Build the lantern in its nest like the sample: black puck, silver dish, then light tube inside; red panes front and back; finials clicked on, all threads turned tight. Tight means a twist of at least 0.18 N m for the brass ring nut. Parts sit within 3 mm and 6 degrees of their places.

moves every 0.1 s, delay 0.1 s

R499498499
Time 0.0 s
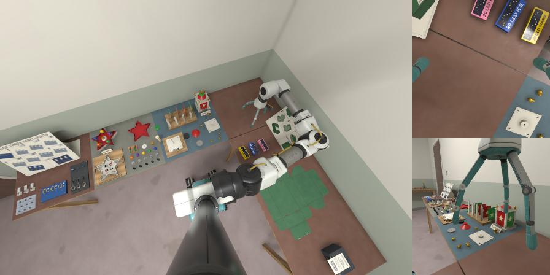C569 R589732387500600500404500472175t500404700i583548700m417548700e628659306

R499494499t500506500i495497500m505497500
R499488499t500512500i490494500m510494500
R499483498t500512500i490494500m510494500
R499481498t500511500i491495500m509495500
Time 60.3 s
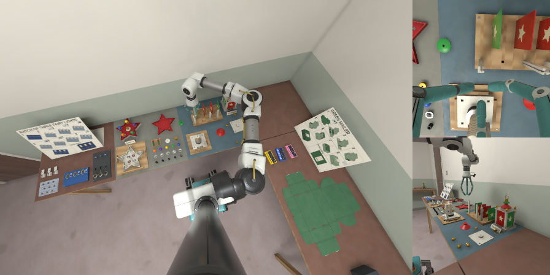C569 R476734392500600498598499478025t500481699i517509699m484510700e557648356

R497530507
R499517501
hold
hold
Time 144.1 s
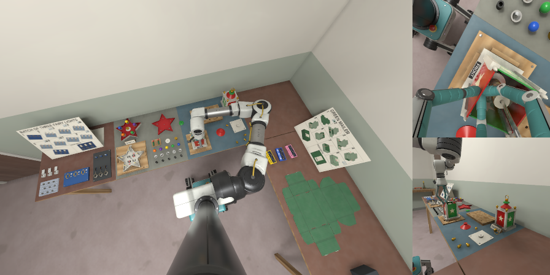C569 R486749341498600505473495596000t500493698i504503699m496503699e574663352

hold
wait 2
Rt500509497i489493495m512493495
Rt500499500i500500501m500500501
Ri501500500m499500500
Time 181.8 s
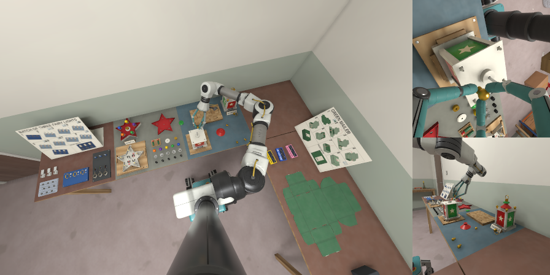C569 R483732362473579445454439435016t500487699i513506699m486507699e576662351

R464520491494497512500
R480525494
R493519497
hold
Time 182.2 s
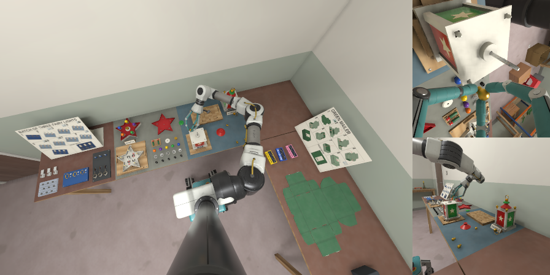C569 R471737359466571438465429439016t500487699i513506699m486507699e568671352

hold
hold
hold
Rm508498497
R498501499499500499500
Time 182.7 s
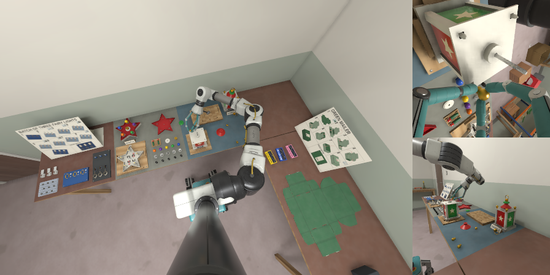C569 R471739359466571438465429439016t500487699i513506699m486507699e567672352

R497503499498500498500
R497505499m507498498
R498505499
R500505499
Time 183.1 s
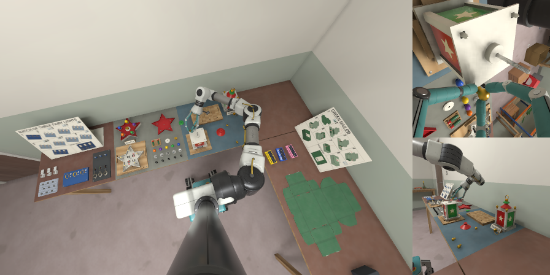C569 R470741359467570437464429440016t500487699i513506699m486507699e566673352

R500505499
hold
hold
hold
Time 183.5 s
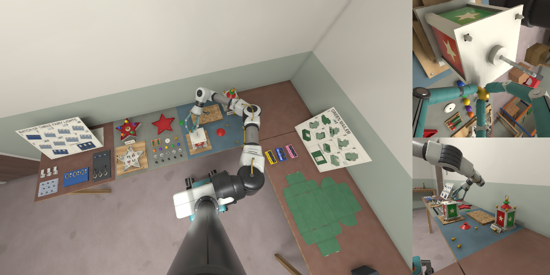C569 R470742359467570437464429440016t500487699i513507699m486507699e565674352

R499499498i493499498
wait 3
Ri494500498m506498498
R499498499t500501500i498500499m502499499
R499497499t500499500i501500500m499500500
R499496499t500498500i501500500m499501500
R499496498t500497500i502501500m499501500
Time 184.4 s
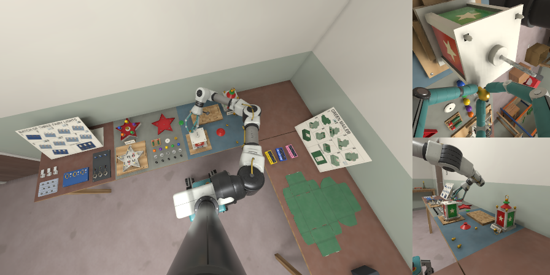C569 R470742359467570437464429440017t500487699i514507699m485508699e565674352

R500496498t500497500i502502500m498502500
hold
Rt500498500i501501500m500501500
Ri501501500
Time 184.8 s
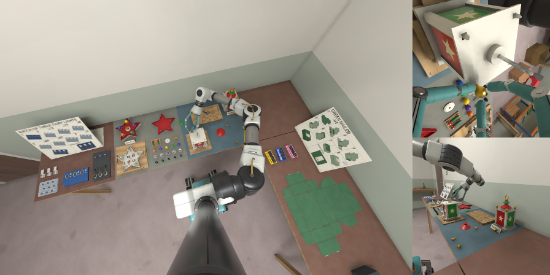C569 R470741359467570437464429440023t500483699i516508699m483509699e565673352

R499499499t500498500
hold
Rm499500500
R501494502t500498500i501501500m498501500
R505484508
R513479516501502495500
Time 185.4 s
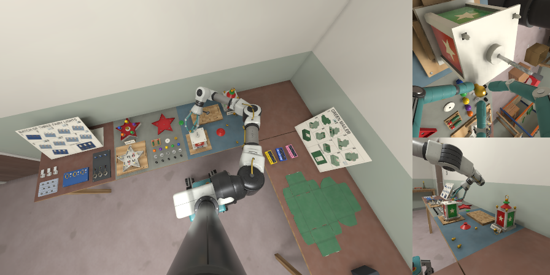C569 R471740360467570437464429440027t500480699i517510699m483510699e565673352

R525482521502505487500e502477504
R536492522503509479500e504472504
R542502520505512473500
R544510517506514470500
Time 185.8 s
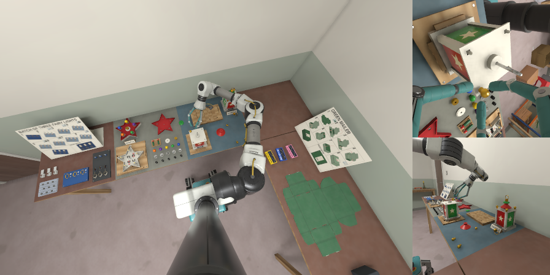C569 R480736367474576441449437441029t500479699i518510699m482511699e566667353

R544515515508516469500
R544516515509517469500
R544517515511517470500
R544517515512517471500
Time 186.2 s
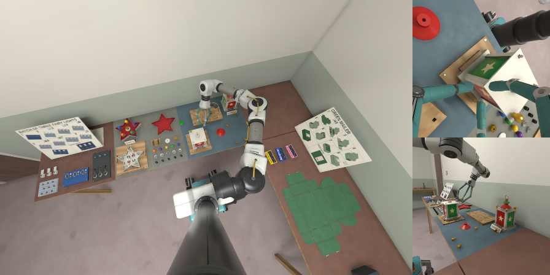C569 R496742374493587451421465449029t500479699i518510699m482511699e568659354

R544517515514518473500
R544517515515518474500
R544517515517518474500
R543518514518518475500
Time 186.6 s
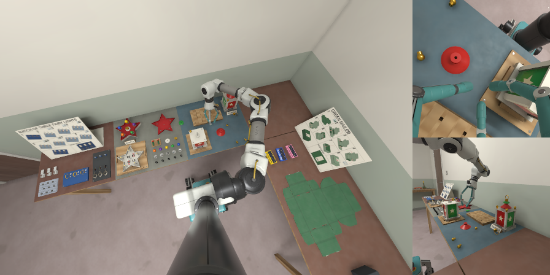C569 R513749380513593465406500465029t500479699i518510699m482511699e570653353

R543518515520519476500
R543518514521519478500
R544519514522519479500
R540524513521516482500
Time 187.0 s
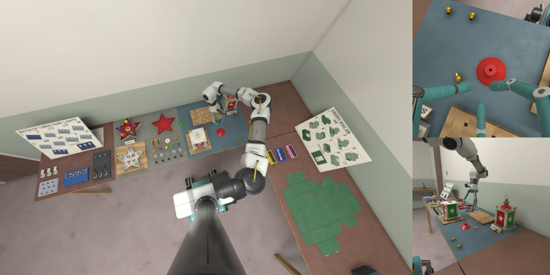C569 R529756386533592481406531490029t500479699i518510699m482511699e571650353

R534535510518513486500
R525540506512508491500e499525500
R518538501507505495500
R512528499503502498500
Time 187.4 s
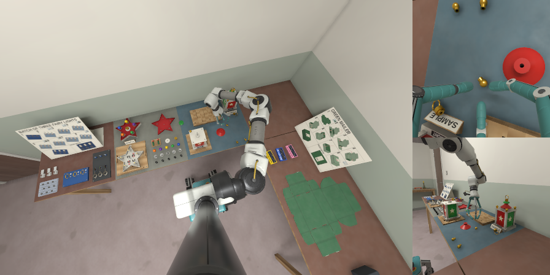C569 R541767391545589492412546511029t500479699i518510699m482511699e571653353

hold
R502505498
hold
hold
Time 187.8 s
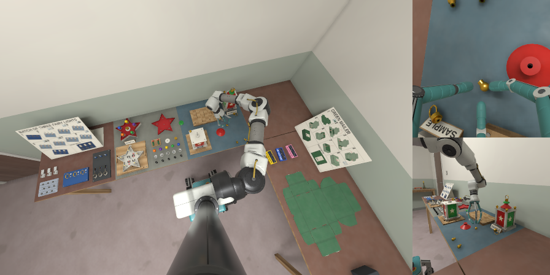C569 R544773391546589493412546513029t500479699i518510699m482511699e571658353

hold
R501502500500508500500
R503507501500516500500
R507514501500521500500
R509519500501520500500
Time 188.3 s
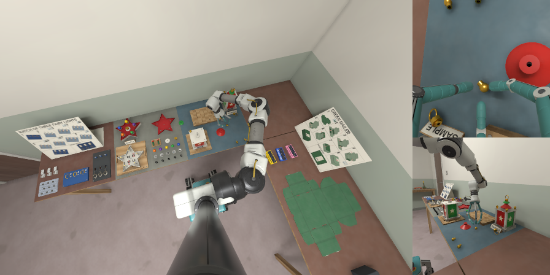C569 R544774391545589490413546519029t500479699i518510699m482511699e570660353

R510520498501514500500
R508517496
R505510497
hold
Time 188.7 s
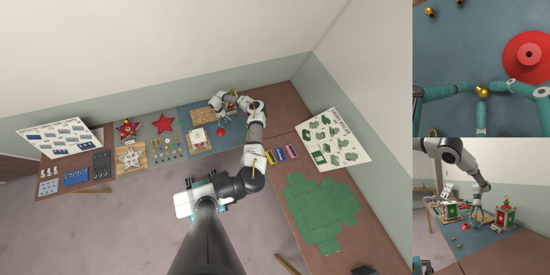C569 R547781390543589482419546535029t500479699i518510699m482511699e570665353

R501501498t500500501
hold
Ri501502501m500501501
hold
Rt500506500i497499501m503499501
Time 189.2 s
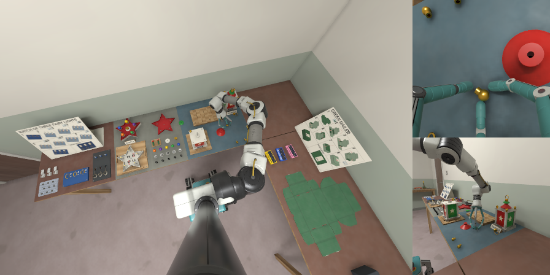C569 R548782390542589482419546536028t500479700i517509699m482509699e570666353

R501501499m504499501
Rt500506500i496499501
Rt500506499i496499500m504499500
Rt500502499i499501500m501501500
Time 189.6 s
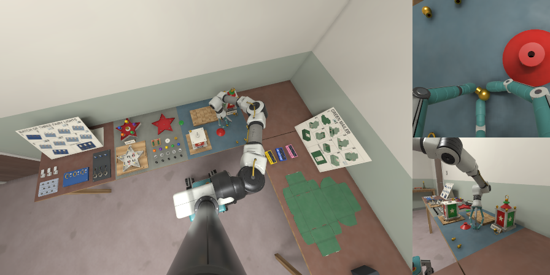C569 R548782390542589482419546536019t500485700i515507699m485507699e570666353

Rt500505498i494498498m507497498
Rt500505498i493498498
Rm507497498
hold
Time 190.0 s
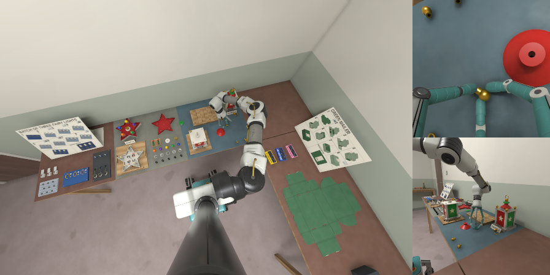C569 R548782390542589482419546536016t500486699i514507699m487507699e570666353

hold
R500499499m506498498
R500498499
R500497499
R500495499
R500493499
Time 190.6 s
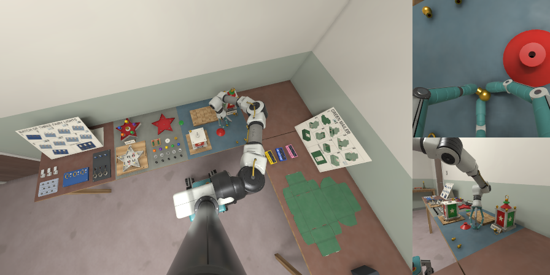C569 R548782390542589482419546535016t500487699i514507699m487507699e570666352

R499490498
R497481497499499501500
R493471494496496502500
R483462487490489505500
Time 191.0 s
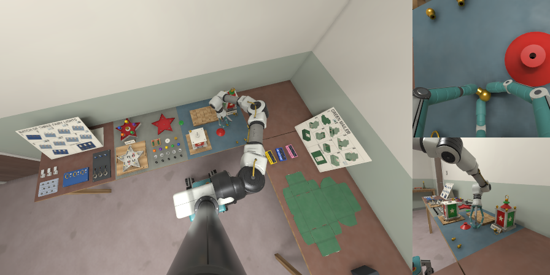C569 R548779390542589482418546535016t500487699i514507699m487507699e571664352

R471459479483481509500i493496498m507497498
R462458473479476513500
R457459470477473515500
R457459469476472517500
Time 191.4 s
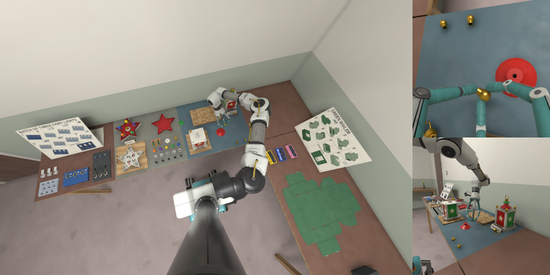C569 R539766384538589475410542513016t500487699i514507699m487507699e573659352

R456460469477471518500
R456460469478471519500
R456460468478472521500
R456460468479472522500e492495502
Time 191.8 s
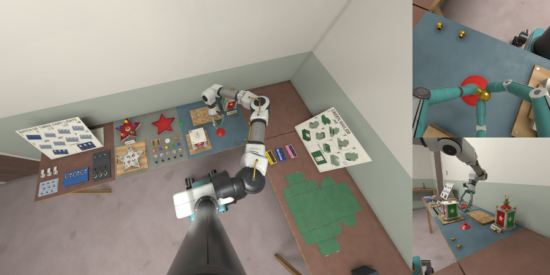C569 R524753373530588463406520472016t500487699i514507699m487507699e571656353

R457461468480472523500
R456461468481473524500
R456461468482473525500
R457461468483474527500
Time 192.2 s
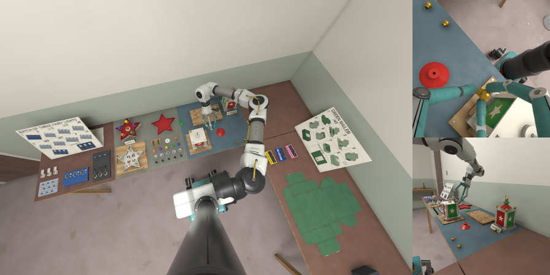C569 R509740362521585451420487442016t500487699i514507699m487507699e568654354

R457461468484474528500
R457462468485475529500
R456466468486476530500t500503500i492497498
R457479468487476531500
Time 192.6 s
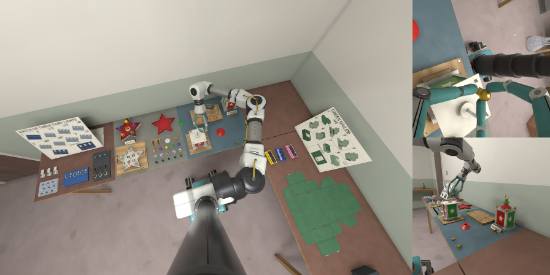C569 R494726351512580441451453427016t500487699i514507699m487507699e564656355

R458496468488477530500
R466522474490482524500
R476543482493488517500
R487549489496494510500
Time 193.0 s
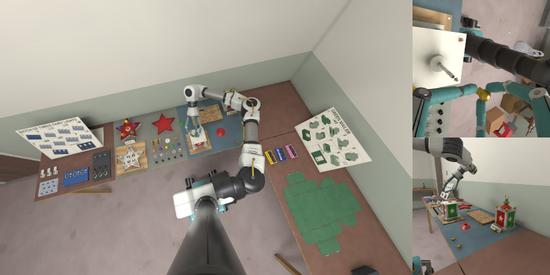C569 R480723340503573432491432427016t500487700i513507699m487507699e559663355

R494543494
R498527497500499502500
hold
hold
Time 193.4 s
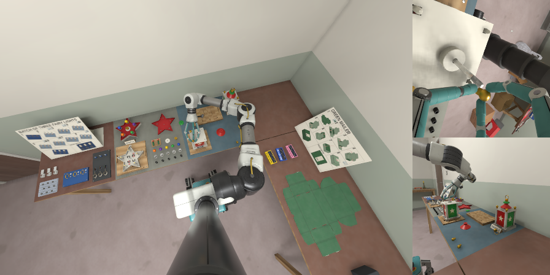C569 R476738338501570429501429430016t500487700i513507699m487507699e557673354

hold
hold
R500487499
R500473499
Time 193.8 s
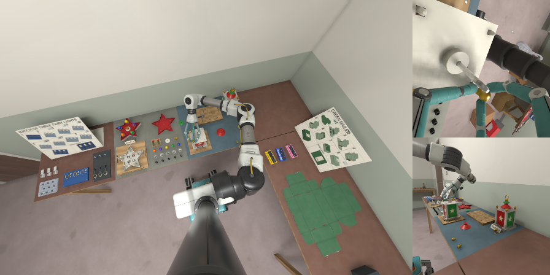C569 R476739338501570429501429430016t500487700i513507699m487507699e557673354

R502454501501501499500
R507443504503502497500
R519446514508504493500e516460503
R532459524512506488500
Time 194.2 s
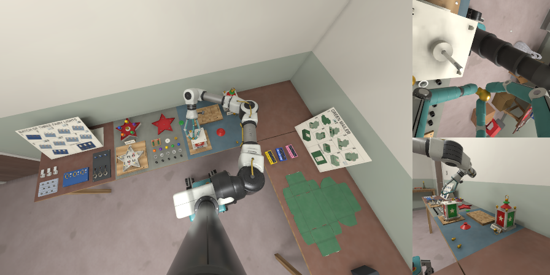C569 R478724339501572431499431428016t500487700i513507699m487507699e559667355

R543484532516509485500
R548507536517510483500
R550524537518511484500
R549532537519511485500
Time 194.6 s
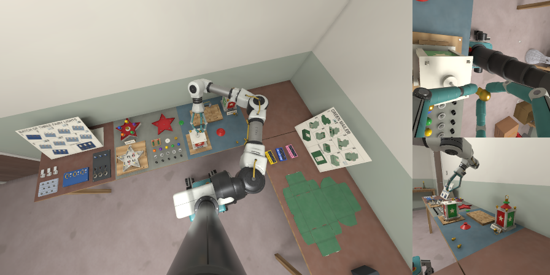C569 R493721351507583444480446418016t500487700i513507699m487507699e567655354

R548536536520511486500
R548537535520511486500
R548537535521512488500
R548537535521512489500
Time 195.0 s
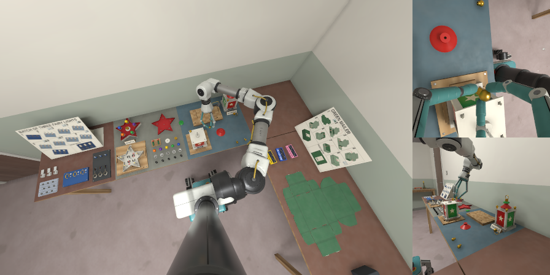C569 R510734365516591462462470413016t500487700i513507699m487507699e575653352

R548537535521513490500
R548538535521513490500e523501490
R548538535522513491500e522502490
R548538535522513493500e521504490
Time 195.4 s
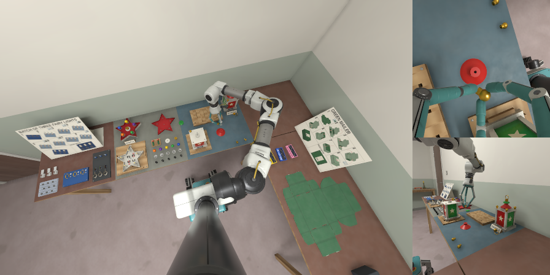C569 R527747379522596482446497416016t500487700i513507699m487507699e583653349

R548537535523512494500
R548538534523512495500
R548538535523513496500
R547539534523513496500
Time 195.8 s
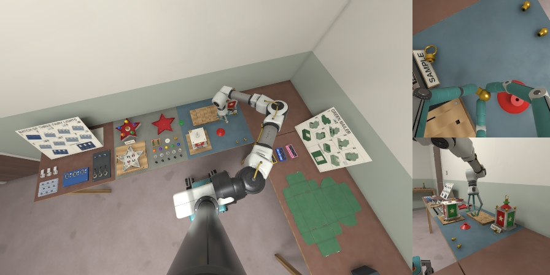C569 R543760392528596503435522427016t500487700i513507699m487507699e590655345

R543540531521511497500
R535541525518509498500
R523537516512506499500
R511530508
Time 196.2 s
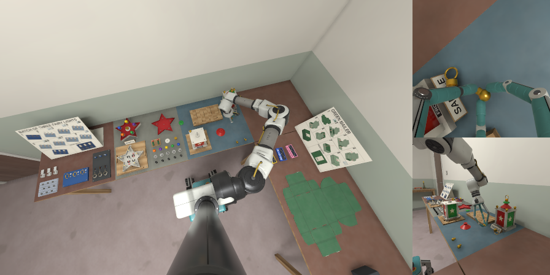C569 R558774404533592521427539443016t500487700i513507699m487507699e594660342

R503517502
Ri493497497m507498498
hold
hold
